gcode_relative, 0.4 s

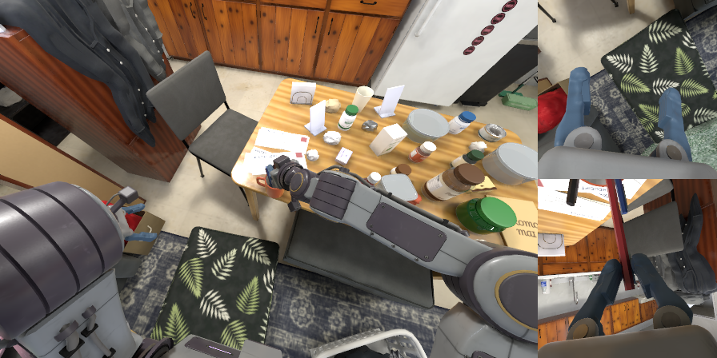R 490 62 232, 57 49 -66, -71 70 -9, 9. L 258 351 215, 35 -13 -93, -68 -72 -15, 72. Base. Camera 222 15 671, 45 11 -89, 24 -97 0

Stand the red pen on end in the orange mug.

T1 G91 G1 X0.7 Y-0.6 Z-64.6 A-0.2 B0.5 C0.0 S0.0
